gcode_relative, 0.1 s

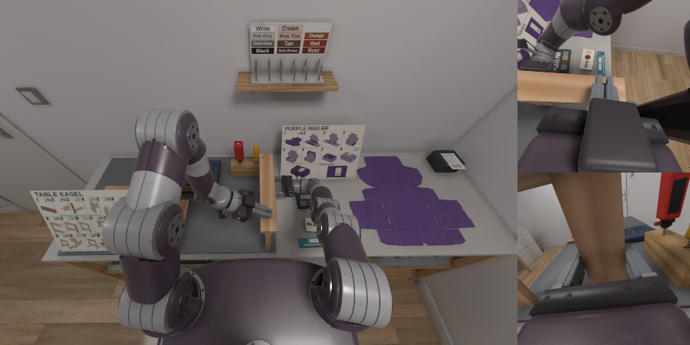R 531 -53 122, 1 100 -1, 100 -1 0, 70. L 317 -40 282, -7 -84 -54, -99 10 -3, 7. Base. Head -1 53. Camera 18 -2 919, 60 -1 -80, -2 -100 0

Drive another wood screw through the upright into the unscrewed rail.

T1 G91 G1 X0.0 Y0.0 Z0.0 A0.0 B0.0 C0.0 S59.4
T2 G91 G1 X0.2 Y0.1 Z-1.3 A0.0 B0.0 C0.0 S5.6
